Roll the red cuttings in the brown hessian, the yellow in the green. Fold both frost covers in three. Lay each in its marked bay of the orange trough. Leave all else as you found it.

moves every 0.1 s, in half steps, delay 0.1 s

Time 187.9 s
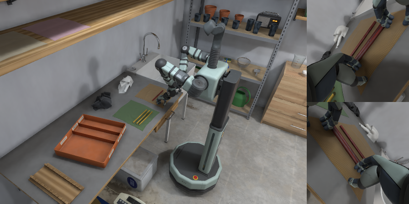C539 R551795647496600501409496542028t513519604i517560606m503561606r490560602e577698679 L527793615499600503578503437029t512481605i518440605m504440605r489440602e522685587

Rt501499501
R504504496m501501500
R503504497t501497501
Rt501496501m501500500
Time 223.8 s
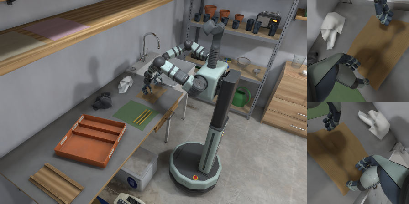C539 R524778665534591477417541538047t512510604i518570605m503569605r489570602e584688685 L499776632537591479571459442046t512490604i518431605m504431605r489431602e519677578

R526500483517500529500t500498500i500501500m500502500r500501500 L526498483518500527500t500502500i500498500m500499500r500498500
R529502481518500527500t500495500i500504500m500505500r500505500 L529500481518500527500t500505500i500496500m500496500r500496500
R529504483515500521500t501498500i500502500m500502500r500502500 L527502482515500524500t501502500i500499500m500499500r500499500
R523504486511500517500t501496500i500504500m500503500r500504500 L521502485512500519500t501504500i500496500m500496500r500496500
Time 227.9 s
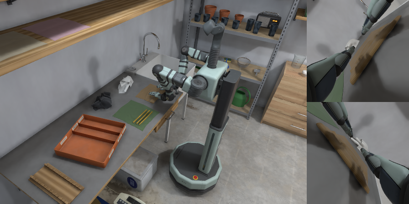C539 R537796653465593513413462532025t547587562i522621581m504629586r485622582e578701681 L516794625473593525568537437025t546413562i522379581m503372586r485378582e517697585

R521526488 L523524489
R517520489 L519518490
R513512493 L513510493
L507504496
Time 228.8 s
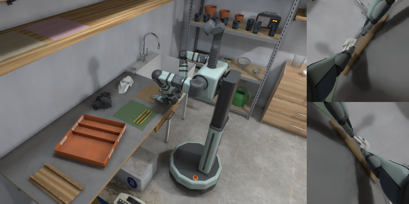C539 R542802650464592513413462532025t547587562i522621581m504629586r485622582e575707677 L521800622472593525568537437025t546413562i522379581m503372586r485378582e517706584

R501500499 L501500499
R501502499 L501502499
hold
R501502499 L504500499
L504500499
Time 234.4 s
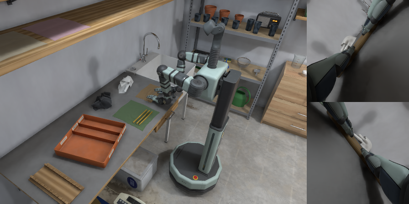C539 R531807656463592513414461532025t547588562i522620581m504629586r485622582e571705670 L510805629473592526568538437024t547413562i522379581m503372586r485378582e526702596

R489504508t501498502 L487502507500500503500t501502502
R489502508t500499502 L487502507t500501501
R489504508503500500500 L489502508
R489504508 L489504508
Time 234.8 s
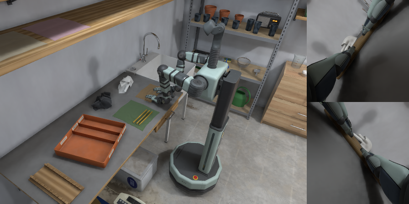C539 R528807658463592513414461532025t547587563i522620581m504629586r485622582e570705669 L507805630471592527567539437025t547413563i522380582m503372586r485378582e527702597

R490502507t501499502 L487502507
R489504508 L487502507499500501500
R489504508500500500500 L487504507i500500499
R489504508 L487504507499500501500
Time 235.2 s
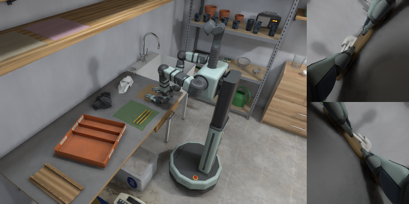C539 R526807660463592514414460532025t547587562i522620581m504629586r485622582e570705669 L504805632471592527567540437024t547413562i522380582m503372586r485378582e528702598

R489502508503500500500 L487502507t500501502
R489502508t500499502 L489504508
R490504507 L489504508500498500500
R490504507 L489504505i500500501
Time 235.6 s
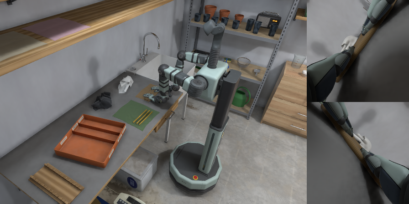C539 R523807662462591515414459531025t547587562i522620581m504629586r485622582e570705668 L502805634470591527566541437024t546412562i522380581m503372586r485378582e528702599

R487504510t499499502 L487504507499500501500t501502502
R487502510501500501500 L487504507
R489502508 L489504505499500501500
R490504507 L490504507
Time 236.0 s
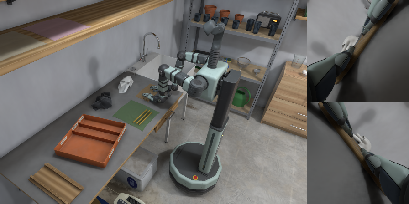C539 R520807663460591515415458531025t547587562i522620581m504629586r485622582e569705667 L499804636469591528566541438025t546413562i522380582m503372586r485378582e529702599

R494504506t499499502 Lt500501503i500500499
Lt498501503
Lt500502502
Rt498499503 Lt498501502
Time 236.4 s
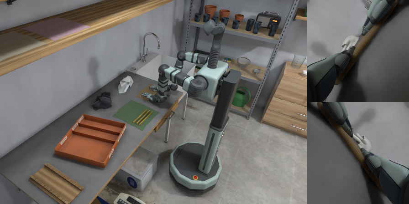C539 R518807664460591515415458531025t547587562i522620581m504629585r485622582e569705667 L498804637469591528566542438024t546413563i522380581m503372586r485378582e529702599

Lt500501502
Lt502502502
Lt500501502
Lt498501501i500500501
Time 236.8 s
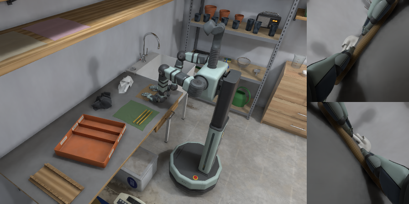C539 R518807664460591515415458531025t547587562i522620581m504629586r485622582e569705667 L497804637469591528566542438025t546413563i522380581m503372586r485378582e529702599

Lt499501501
Lt497500501
L500504497
Lt495499502
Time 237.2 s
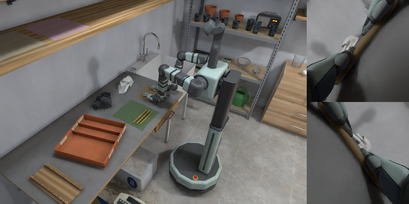C539 R518807664460591515415458531025t547587562i522620581m504629586r485622582e569705667 L497804637469591528566542438025t544413562i522380582m503372586r485378582e529702599

hold
hold
Lt498500501
hold
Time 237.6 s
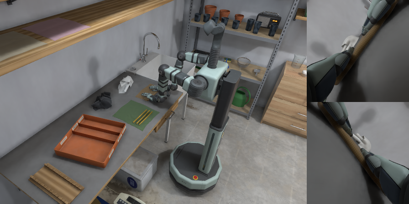C539 R518807664460591515415458531025t547587563i522620581m504629586r485622582e569705667 L497804637469591528566542438024t542412563i522380582m503372586r485378582e529702599

hold
hold
R504494499 L500494497
R504482499 L503482497e490484490
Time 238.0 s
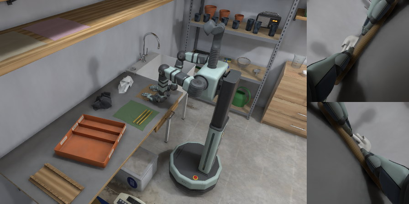C539 R518807664460591515415458531025t547587563i522620581m504629586r485622582e569705667 L497804637469591528566542438024t543412562i522380582m503372586r485378582e529702599

R506470497 L507472496e483476483
R513464490500500497500t500501499 L511466492t502500500e488470484
R527468482499500496500t501501498 L524470485499500499500t503500499
R539478477497500494500 L537478478496500496500t504500499
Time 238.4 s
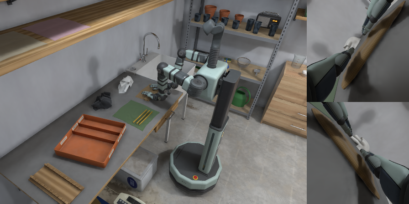C539 R520801663462591515414459531026t546587564i522620581m504629586r485622582e570699669 L499799635469591527566541437024t543412563i522380582m503372586r485378582e526697596

R541482474 L543484475t503501499
R543488472499500496500 L543490472497500497500
R543492472 L543492472
R543492472 L543490475t501500500
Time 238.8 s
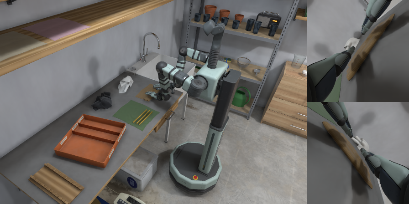C539 R529797658465593514413463532025t547587563i522620581m504629585r485622582e573697673 L508796630472593525567538437025t546413562i522380582m503372586r485378582e524694593

R543494472 L544492474501500499500
R541496474 L541494477
R533496479 L536496482
R524498485 L527496485
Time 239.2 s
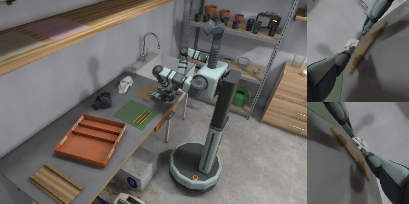C539 R538796652465593513413463532025t547587563i522620581m504629586r485622582e577701679 L516795625472593525568537437025t547413562i522380582m503372586r485378582e518698586

R513500490
R506500494 L506498497
hold
hold
R493498504500502503500 L496500504501500501500
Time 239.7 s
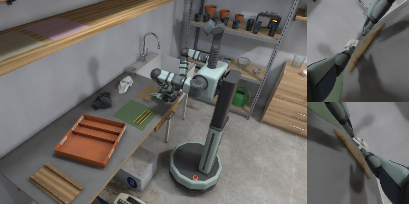C539 R540796651465593513413463532025t547587563i522620581m504629586r485622582e578704682 L519794623472593525568537437024t547413562i522380582m503372586r485378582e514701581

R483498511 L486502511
R473502518501500504500 L474504517503500503500
R467504521503500506500 L469506519504500504500
R463506522501500504500 L464508523504500504500
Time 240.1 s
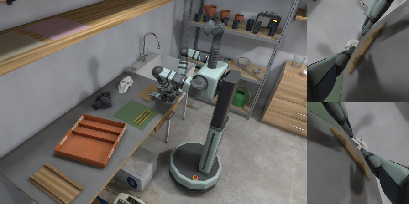C539 R537797653464592514414461532025t547587563i522620581m504629586r485622582e576702678 L515795626471592526567539437024t547413562i522380582m503372586r485378582e518698586

R461510523500500506500 L463510525503500503500
R459512523 L463512525
R461514523 L463514522501500501500
R466516522501500501500 L466518522
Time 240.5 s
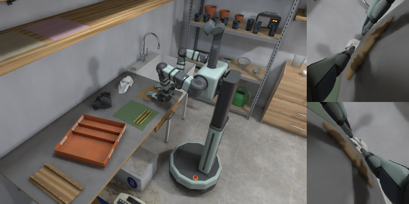C539 R528799659460591514415458532025t547587563i522620581m504629586r485622582e571699670 L507797631470591529566542438024t547413562i522380582m503372586r485378582e525696595

R470520518 L471522519e504522507
R477520514 L477520514e497522500
R483516508 L483516508e500520503
R493508504 L493508504e504510504
